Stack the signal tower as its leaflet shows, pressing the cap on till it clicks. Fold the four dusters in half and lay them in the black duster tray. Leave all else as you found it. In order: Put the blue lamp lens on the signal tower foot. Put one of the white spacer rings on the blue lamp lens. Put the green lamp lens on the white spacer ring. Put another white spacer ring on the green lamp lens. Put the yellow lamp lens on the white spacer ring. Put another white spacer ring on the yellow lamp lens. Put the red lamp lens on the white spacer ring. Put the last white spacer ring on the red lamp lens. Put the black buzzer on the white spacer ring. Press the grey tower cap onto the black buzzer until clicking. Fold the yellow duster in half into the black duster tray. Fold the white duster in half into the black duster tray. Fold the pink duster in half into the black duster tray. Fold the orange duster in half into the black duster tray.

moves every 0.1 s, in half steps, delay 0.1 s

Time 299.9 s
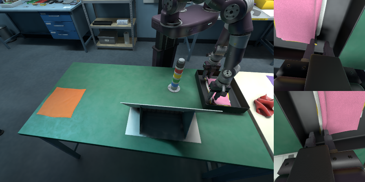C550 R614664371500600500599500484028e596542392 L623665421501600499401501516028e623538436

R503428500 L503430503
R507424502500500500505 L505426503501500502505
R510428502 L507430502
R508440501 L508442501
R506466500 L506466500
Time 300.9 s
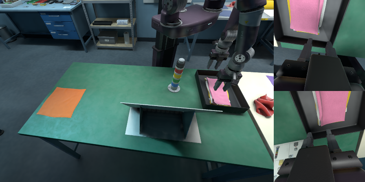C550 R616644371500600500599500484040e594525395 L624645421500600500401500516040e625520440

R501498504
R501498504 L498498501
hold
hold
R500474503500500500510 L498476501500500500510
R498450501 L500450503
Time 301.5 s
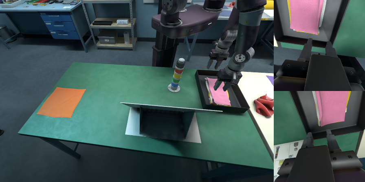C550 R616644371500600500599500484040e595525396 L624645421500600500401500516040e625520440

R495432504500504500500 L503434503500504500500
R490428504500510500500 L507428502500510500500
R482432500501520502500 L513432494502520499500
R470440497501530502500 L521440484502530499500
R464444489501534502500 L522446473502534499500
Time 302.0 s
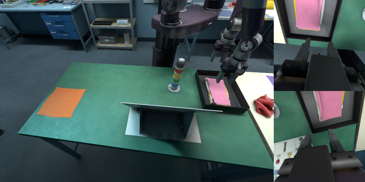C550 R614628371500600500597500476050e590511399 L626628420501600499403501524050e627506447

R461448483500534500500 L519448464502534499500
R460452479500534500500 L516452457500534500500
R458454476501534502500 L512454450500534500500
R457458472501534502500 L508458440502534499500
R456462464498534501500 L506462431502534499500
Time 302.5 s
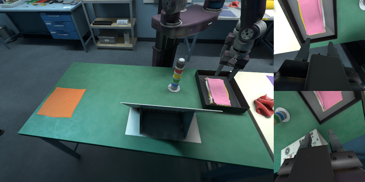C550 R604614366500600500585500447050e580501401 L631615409500600499416501554050e629499449

R456468459498534501500 L501468422500534500500
R455472454501534502500 L500472415499534498500
R454478450501534502500 L496478408499532498500
R455484449498532501500 L494484407498532501500
R465490459498526501500 L492490424498526501500
